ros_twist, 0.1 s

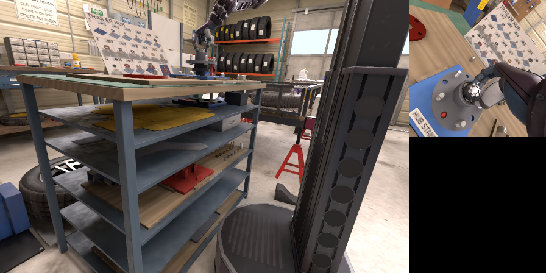R 438 -170 998, 0 0 -100, 100 4 0, 22, tips 7 22 104, 21 57 105, 5 56 104, -9 36 47, -18 35 43. Base. Camera 131 707 891, 28 -91 -30, -95 -31 5

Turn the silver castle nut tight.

twist: {linear: {x: 0.000, y: 0.000, z: 0.000}, angular: {x: 0.02, y: -0.01, z: -0.74}}
gripper: {position: 0.028}
thumb: {thumb_x: 0.003, thumb_y: -0.027, thumb_z: 0.000}
index: {index_x: 0.005, index_y: 0.024, index_z: -0.002}
middle: {middle_x: 0.000, middle_y: 0.024, middle_z: 0.005}
ring: {ring_x: 0.000, ring_y: 0.000, ring_z: 0.000}
little: {little_x: 0.000, little_y: 0.000, little_z: 0.000}
cmd_vel: {linear: {x: 0.000, y: 0.000}, angular: {z: 0.00}}
